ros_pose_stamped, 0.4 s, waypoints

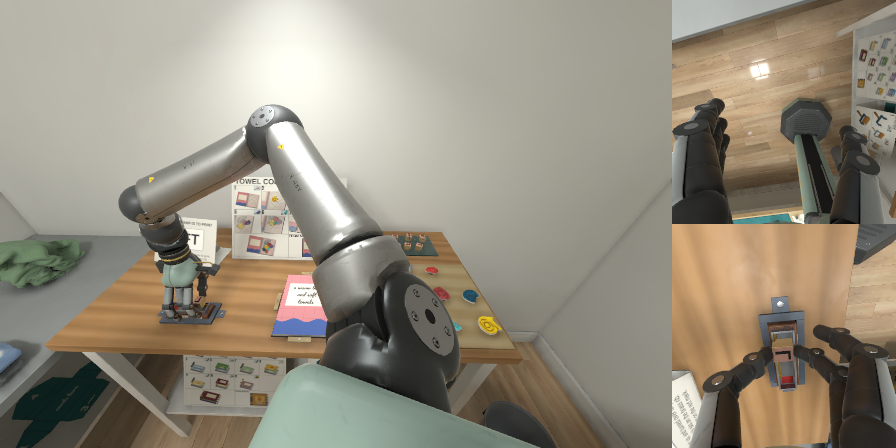R 567 -340 63, -2 2 -100, -29 96 3, 20, tips 0 -21 144, 23 41 147, 0 17 146, -23 52 147. L 553 278 263, 0 0 -100, 0 -100 0, 126, tips 0 76 145, 23 -74 147, 0 -74 147, -23 -74 147. Base. Head -71 33. Camera 84 -84 567, 27 -79 -55, -95 -32 0
right_pose: {position: {x: 0.5668, y: -0.3397, z: 0.0634}, orientation: {x: 0.147, y: -0.989, z: -0.013, w: 0.007}}
right_gripper: {position: 0.0204}
right_thumb: {thumb_x: 0.0000, thumb_y: -0.0209, thumb_z: 0.1443}
right_index: {index_x: 0.0230, index_y: 0.0411, index_z: 0.1469}
right_middle: {middle_x: 0.0000, middle_y: 0.0172, middle_z: 0.1461}
right_ring: {ring_x: -0.0230, ring_y: 0.0524, ring_z: 0.1469}
left_pose: {position: {x: 0.5526, y: 0.2781, z: 0.2634}, orientation: {x: 1.000, y: 0.000, z: -0.001, w: 0.000}}
left_gripper: {position: 0.1261}
left_thumb: {thumb_x: 0.0000, thumb_y: 0.0757, thumb_z: 0.1449}
left_index: {index_x: 0.0230, index_y: -0.0740, index_z: 0.1465}
left_middle: {middle_x: 0.0000, middle_y: -0.0740, middle_z: 0.1465}
left_ring: {ring_x: -0.0230, ring_y: -0.0740, ring_z: 0.1465}
base: {forward: 0.0000, left: 0.0000, turn_left: 0.000}
head: {pan: -1.240, tilt: 0.575}

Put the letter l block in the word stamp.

right_pose: {position: {x: 0.5650, y: -0.3397, z: 0.0531}, orientation: {x: 0.147, y: -0.989, z: -0.014, w: 0.007}}
right_gripper: {position: 0.0059}
right_thumb: {thumb_x: 0.0000, thumb_y: -0.0172, thumb_z: 0.1432}
right_index: {index_x: 0.0230, index_y: 0.0410, index_z: 0.1469}
right_middle: {middle_x: 0.0000, middle_y: 0.0135, middle_z: 0.1449}
right_ring: {ring_x: -0.0230, ring_y: 0.0523, ring_z: 0.1465}
left_pose: {position: {x: 0.5525, y: 0.2780, z: 0.2634}, orientation: {x: 1.000, y: 0.000, z: 0.000, w: 0.000}}
